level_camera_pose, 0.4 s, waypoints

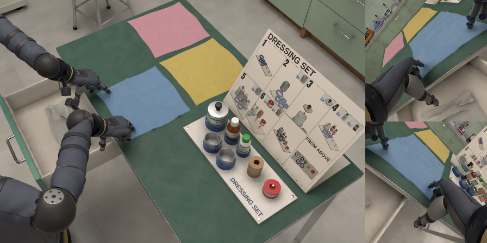R -215 1062 685, -2 100 -1, 78 2 62, 73, tips 15 -12 123, 15 108 122, 6 44 74, -10 40 66, -21 39 60. L -321 1062 858, -3 100 0, -88 -2 -47, 73, tips 15 12 123, 15 -108 123, 6 -43 74, -10 -40 66, -21 -39 59. Base. Camera 1895, 0 82 58, 100 0 0
R446766421498600499578502562073t500500500i500500500m500500500r500500500l500500500 L420765464497600500412498453073t500500500i500500500m500500500r500500500l500500500 B500500500

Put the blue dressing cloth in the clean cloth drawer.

R444766420497600498578503562067i502488504 L417766463497600499412497453071i501505501m500500501l500500499
